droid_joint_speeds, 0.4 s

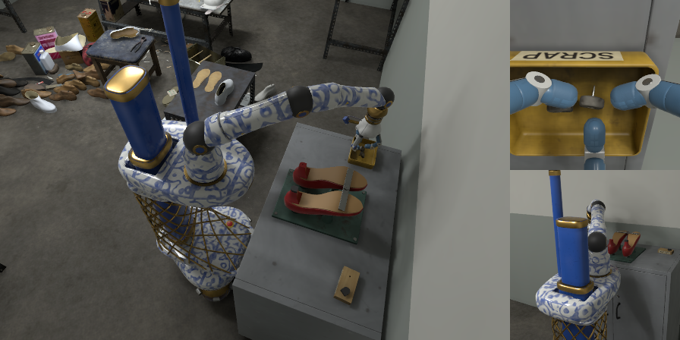R joints -24 62 20 48 -18 73 -21, 591 335 27, -1 0 -100, 50 87 0, 28, tips 0 -24 131, 18 11 132, -19 10 132. Torso joints 552. Base. Camera 452 -600 986, -19 56 -81, 94 34 2

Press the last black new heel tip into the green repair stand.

[0.00, -0.05, 0.01, -0.01, 0.01, 0.06, 0.00, 0.79, 0.000, 0.000, 0.000, 0.000, 0.000, 0.000, 0.000, 0.002, 0.002, 0.000, 0.000, 0.000, 0.000]
